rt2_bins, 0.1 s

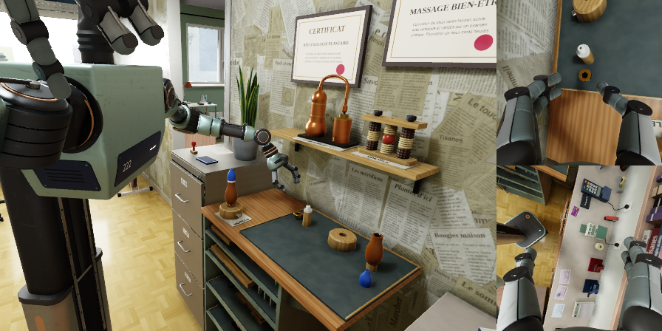R 249 -365 1497, 42 10 -90, 78 -54 30, 126, tips 0 -75 146, 12 74 147, -12 74 147. L 519 547 1028, 55 -15 -82, -71 -60 -36, 53, tips 0 35 146, 12 -35 147, -12 -35 147. Base. Camera 396 -608 1497, -5 95 -32, 100 6 4

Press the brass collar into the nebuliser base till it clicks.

0 128 128 128 128 128 128 0 128 128 128 128 128 128 128 128 128 126 134 122 111 138 143 147 128 128 128 128 128 128 128 128 128 128 128 128
